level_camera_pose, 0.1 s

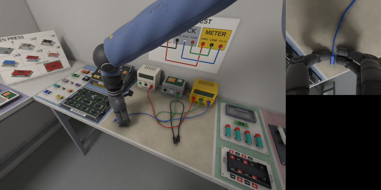R -120 527 420, 0 100 0, 51 0 -86, 15, tips 0 -19 159, 15 18 160, -15 18 160. Camera 529, 0 65 76, 100 0 0
R470632355500600500551500414015t500500500i500500500m500500500

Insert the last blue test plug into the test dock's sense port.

R470632355500600500551500414007t500502500i500495500m500495500
